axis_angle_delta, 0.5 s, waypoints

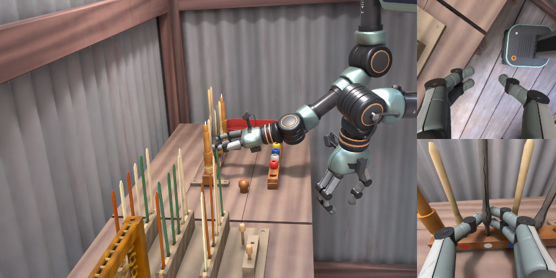R 524 -340 88, 83 -52 -22, -53 -85 0, 8, tips 0 -14 144, 12 12 146, -12 12 147. L 429 161 107, 0 -22 -98, -100 0 0, 41, tips 0 30 146, 12 -28 147, -12 -28 146. Base. Camera 993 929 613, -31 -88 -35, -93 36 -7

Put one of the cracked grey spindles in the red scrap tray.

right position: 0.1 0.0 2.9; rotation: -0.66 -0.75 -0.02 0.3; gripper: 0.0; thumb: 0.0 2.9 -1.7; index: 0.0 -2.3 -1.2; middle: 0.0 -2.4 -1.2
left position: 0.0 0.0 0.0; gripper: 4.1; thumb: 0.0 0.0 0.0; index: 0.0 0.0 0.0; middle: 0.0 0.0 0.0
base: 0.0 0.0 0.0
